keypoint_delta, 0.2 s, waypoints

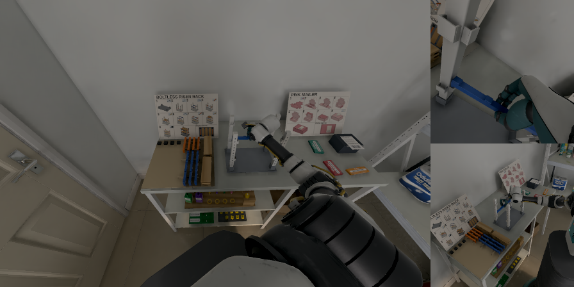R 205 581 622, -7 100 6, -3 -6 100, 7, tips 14 35 124, 23 58 125, 6 58 126, -10 43 56, -22 42 51. Base. Camera 712, 0 71 70, 100 0 0

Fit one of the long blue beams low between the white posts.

R499506522500496475500502460t500514495i499492497m500491496r501499501l501499501 B501500500
